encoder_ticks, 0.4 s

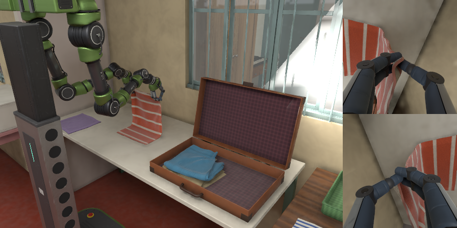R joints -14 6 103 -23 -54 -151, 627 -134 1056, 34 0 -94, -93 17 -34, 0, tips 0 -3 140, 12 0 142, -12 9 146. L joints -14 7 103 -23 -54 -151, 628 132 1056, 34 0 -94, 93 17 34, 0, tips 0 4 141, 12 -5 144, -12 -8 144. Torso joints 792. Base. Camera -662 -1357 1699, 69 61 -39, 65 -76 -2
1890,2120,3219,1784,1438,333,0,0,-3,140,12,0,142,-12,9,146,1887,2122,3216,1782,1439,336,0,0,4,141,12,-5,144,-12,-8,144,792,0,0,2048

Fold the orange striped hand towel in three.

1901,2159,3104,1769,1515,362,0,0,16,127,12,-13,135,-12,-14,134,1898,2163,3102,1769,1513,362,0,0,-17,127,12,12,134,-12,12,135,792,0,0,2048
